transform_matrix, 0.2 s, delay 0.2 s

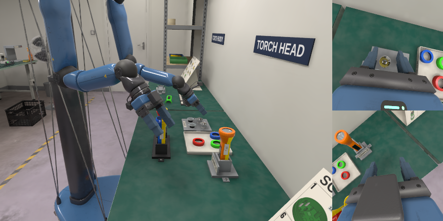R 529 -327 219, 65 -16 -74, -23 -97 0, 66. L 594 231 85, 64 22 -73, 33 -94 0, 53. Base. Camera 702 -914 511, -26 90 -36, 96 28 2
right matrix: 0.723 -0.233 0.650 0.529 -0.174 -0.972 -0.155 -0.327 0.669 -0.001 -0.744 0.219; gripper: 0.066
left matrix: 0.693 0.330 0.640 0.594 0.243 -0.944 0.224 0.231 0.679 0.000 -0.735 0.085; gripper: 0.053
base: 0.000 0.000 0.000

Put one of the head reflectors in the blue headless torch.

right matrix: 0.723 -0.233 0.651 0.529 -0.174 -0.972 -0.155 -0.327 0.669 -0.001 -0.743 0.219
left matrix: 0.704 0.319 0.634 0.571 0.234 -0.948 0.217 0.224 0.670 -0.004 -0.742 0.084
